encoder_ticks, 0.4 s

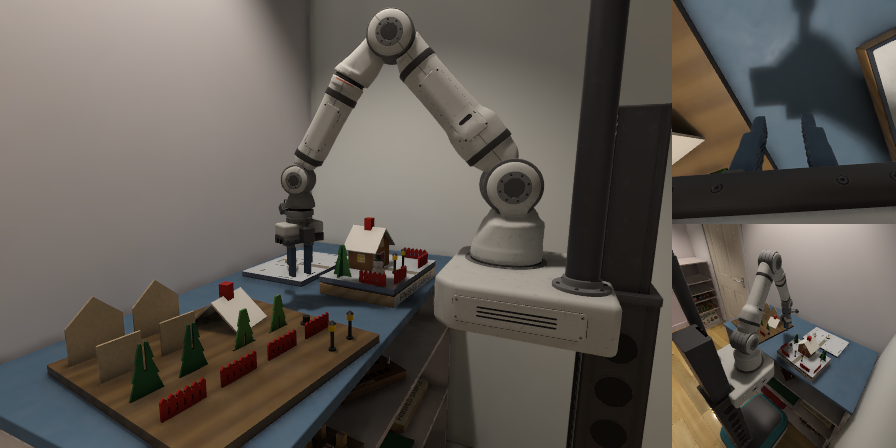R joints -13 34 117 0 29 40, 518 106 95, 0 0 -100, -45 -89 0, 32. Torso joints 601. Base. Camera -17 958 387, 45 -88 -17, -89 -45 0
1899,2434,3376,2046,2379,2503,32,601,0,0,2048

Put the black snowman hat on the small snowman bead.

1738,2428,3448,2046,2314,2632,32,601,0,0,2048
